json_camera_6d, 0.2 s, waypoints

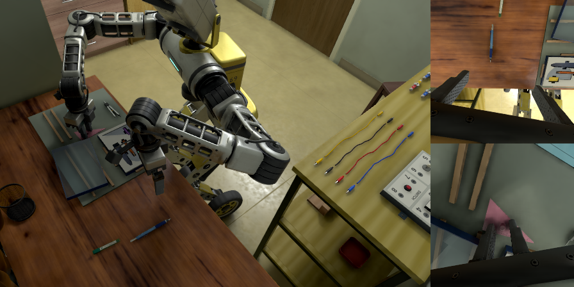R -470 -44 1132, -10 63 77, 26 -73 63, 23. L -167 74 803, -9 63 77, -46 -71 53, 110. Base. Camera 1586, 9 -63 -77
{"right": {"position": [-0.470, -0.044, 1.132], "rotation": [-0.960, -0.262, 0.097, 0.263, -0.728, 0.633], "gripper": 0.023}, "left": {"position": [-0.167, 0.074, 0.803], "rotation": [-0.881, 0.309, -0.359, -0.465, -0.713, 0.525], "gripper": 0.110}, "base": [0.000, 0.000, 0.000]}

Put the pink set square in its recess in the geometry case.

{"right": {"position": [-0.470, -0.044, 1.132], "rotation": [-0.960, -0.263, 0.097, 0.263, -0.728, 0.633], "gripper": 0.006}, "left": {"position": [-0.167, 0.074, 0.803], "rotation": [-0.881, 0.309, -0.359, -0.464, -0.713, 0.525], "gripper": 0.110}, "base": [0.000, 0.000, 0.000]}
